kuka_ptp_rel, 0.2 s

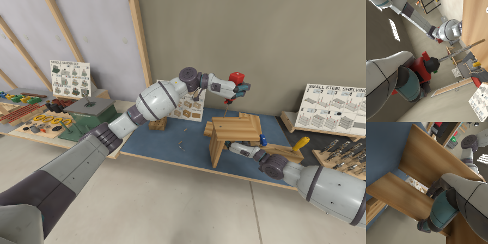R joints 75 60 -83 107 60 20 -88, 747 -150 925, 97 25 1, -25 97 -1, 73, tips 21 10 153, 30 103 155, 6 104 154. L joints 82 27 -49 94 -47 49 35, 743 -141 1211, 50 -86 -3, 86 50 -12, 0, tips 13 -56 141, 27 -38 131, 8 -44 97. Torso joints 473. Base. Head 13 41. Camera 203 18 1442, 74 17 -66, 22 -98 0

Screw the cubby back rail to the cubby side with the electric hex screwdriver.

R: PTP_REL {A1 0.03, A2 -0.01, A3 -0.04, A4 -0.04, A5 -0.03, A6 0.03, A7 0.06}
R: GRIP(58.7)
L: PTP_REL {A1 -1.89, A2 3.65, A3 1.36, A4 3.78, A5 1.09, A6 0.23, A7 0.23}
